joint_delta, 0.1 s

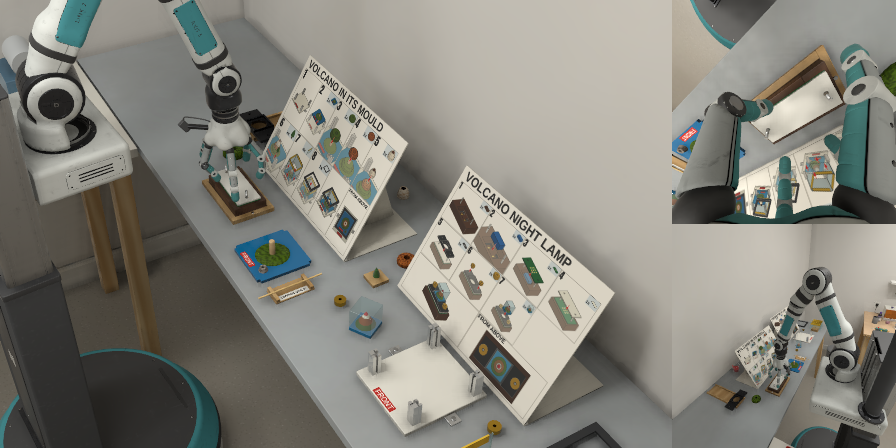R joints 10 22 137 0 20 -4, 408 -62 948, 1 -1 -100, 100 -9 1, 94, tips 0 -34 147, 93 -30 143, 38 54 147, -36 53 147, -93 -31 143. Torso joints 784. Base. Camera -339 -1595 2196, 43 64 -64, 83 -56 0

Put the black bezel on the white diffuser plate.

R434443517498543563510t500487500i493503503m502502500r498500500l507503504 B500500500
